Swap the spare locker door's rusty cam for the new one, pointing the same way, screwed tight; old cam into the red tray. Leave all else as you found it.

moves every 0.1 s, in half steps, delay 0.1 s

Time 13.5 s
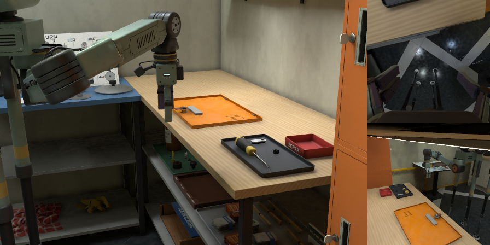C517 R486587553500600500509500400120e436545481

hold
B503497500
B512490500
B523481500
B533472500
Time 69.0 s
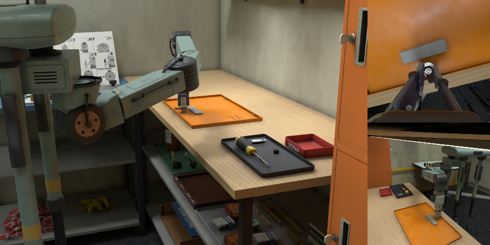C517 R497611685500600500500500400019e498567596

R500498500500500500488
hold
R500500500
hold
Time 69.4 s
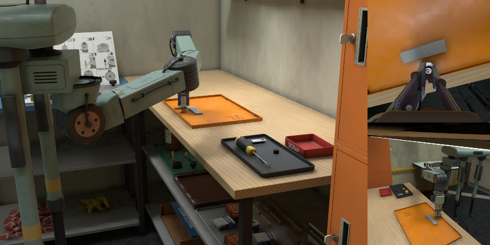C517 R497611685500600500500500400008e498567596

hold
hold
R500500500500478502497
R500500500500438502500
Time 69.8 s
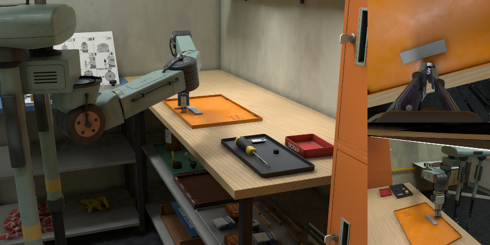C517 R497611685500600500506500400007e498567597

R500500502500412500500
R500500502500404498500
R500500502500402500500
R500500502500404500500
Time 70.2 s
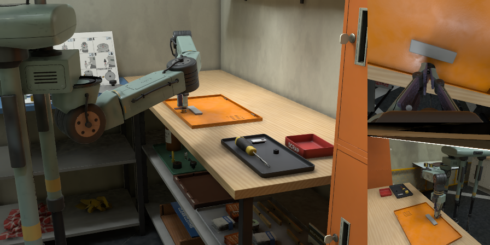C517 R497611685500600500570500428006e498567597

R498500502500404500500
R500500502500404500500
R500500502500426500500
R498498500500464500500
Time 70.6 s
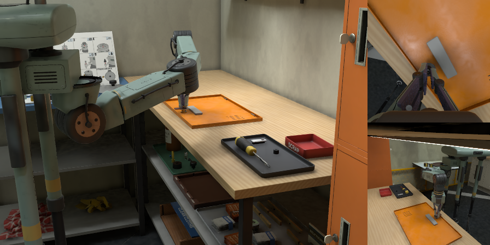C517 R497611686500600500599500487006e497568597

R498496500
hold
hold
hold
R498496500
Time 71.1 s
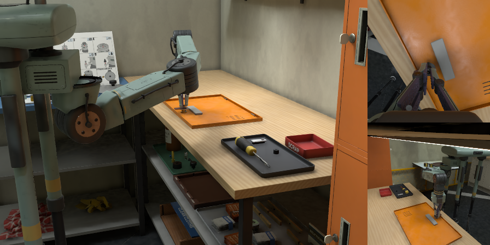C517 R497611686500600500600500491006e497568597

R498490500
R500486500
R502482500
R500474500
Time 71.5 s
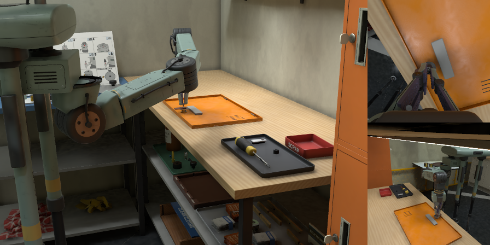C517 R497608686500600500600500490006e497566597

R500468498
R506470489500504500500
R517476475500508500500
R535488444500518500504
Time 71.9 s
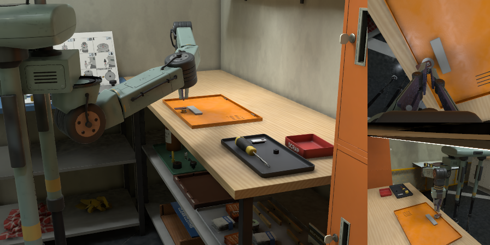C517 R498601683500600500599500488008e497563595

R553496416500528500500
R561500402500532502500
R564500398498534502500
R563500396498534502500e537486399
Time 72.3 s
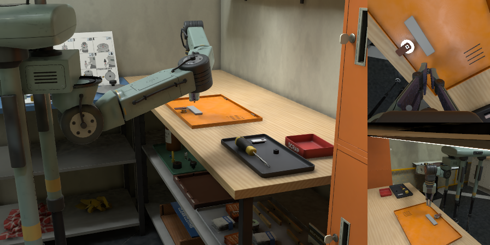C517 R511601663500600501594500465007e509563575

R565500394498534500500e528478393
R564500396498534500500e521486398
R562500398498534502500
R564500396500534502500
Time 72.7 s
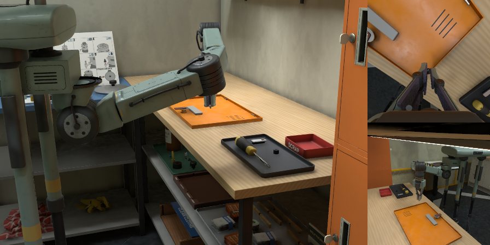C517 R525601640500600500582500442006e515560553

R565500394500534502500
R565500394500534500500
R564500396498534500500
R562500400498532500500
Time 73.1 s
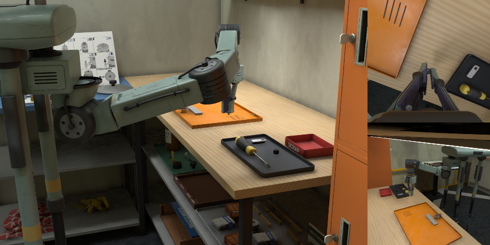C517 R539601617500600501564500423006e515561532

R564500396498534500500
R563500396500534500500
R563502396500534500500
R564504396498532500500
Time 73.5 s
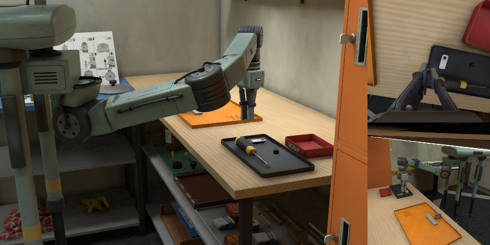C517 R553601595500600501543501409006e512561516

R564504396498532500500
R559506403498532500500
R553510414500530500500
R541516434500522500500
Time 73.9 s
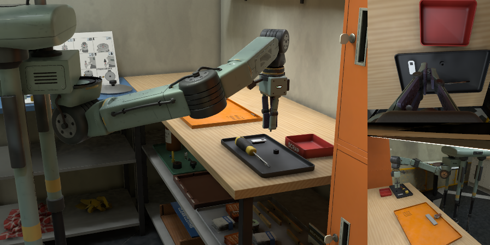C517 R566602573500600500520501402006e509563506

R527520454498514500500
R515522476
R505522493500502498500
R500518500
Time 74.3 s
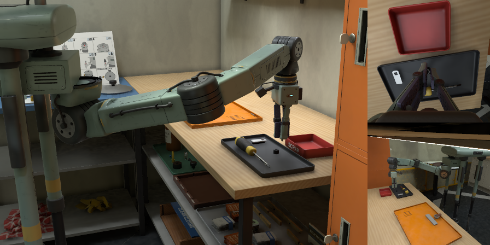C517 R570607567500600500513500401006e508565504

R500510502500500500500
hold
R500500500
hold
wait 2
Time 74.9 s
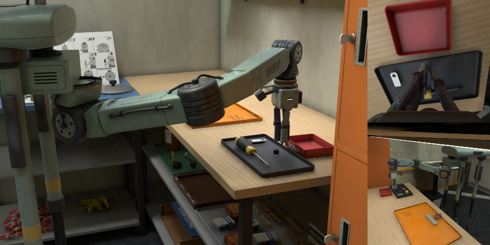C517 R570608567500600500513500401006e509566503

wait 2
R498502500
R494504499
R490506500
R490506500
R490504498
